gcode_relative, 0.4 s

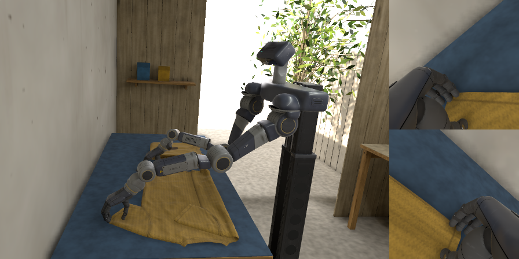R 610 -243 818, 0 0 -100, 100 1 0, 38, tips 15 20 124, 21 73 126, 4 74 125, -13 74 122, -28 76 110. L 749 255 816, 1 0 -100, -100 0 -1, 38, tips 15 -20 124, 21 -73 126, 4 -73 125, -12 -74 121, -28 -76 109. Base. Camera 619 1414 1494, -14 -96 -25, -99 12 7

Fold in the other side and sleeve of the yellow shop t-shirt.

T1 G91 G1 X-0.1 Y-0.2 Z-4.2
T2 G91 G1 X-0.3 Y-0.3 Z-5.1 A0.3 B0.5 C0.0 S38.6
